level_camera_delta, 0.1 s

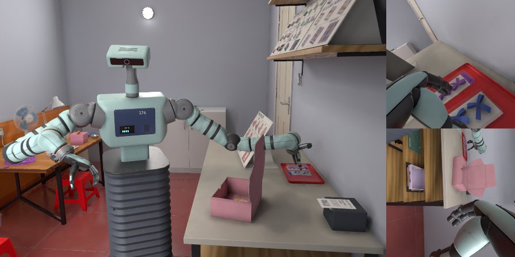R -385 400 1002, 17 84 -51, 95 0 33, 56, tips 13 5 105, 18 73 105, 4 74 105. L 546 522 1539, 31 95 1, -12 5 -99, 70, tips 13 2 104, 18 -81 105, 4 -81 105. Base. Camera 573, 0 20 98, 100 2 0

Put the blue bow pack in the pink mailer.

R500500500500500500501t500500500i500500500m500500500 L499500500500500500499i500500500m500501500 B500500500
